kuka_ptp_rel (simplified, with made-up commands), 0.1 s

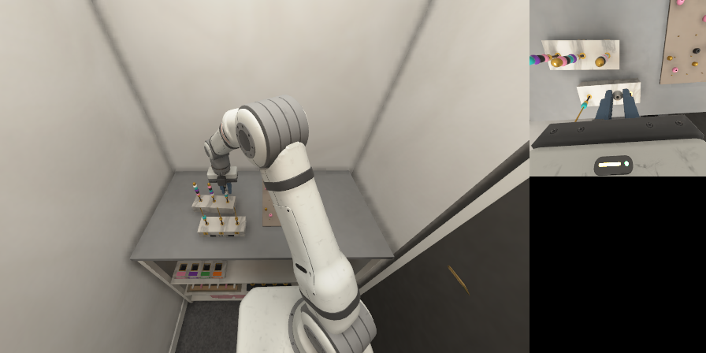R joints -33 31 98 -1 50 33, 524 298 1043, 1 -1 -100, 0 -100 1, 17. Torso joints 581. Base. Camera 6 148 1617, 72 -2 -69, -3 -100 0

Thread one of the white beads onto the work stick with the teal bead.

PTP_REL {A1 -2.36, A2 -0.23, A3 -0.44, A4 0.00, A5 0.69, A6 2.36}
GRIP(15.5)
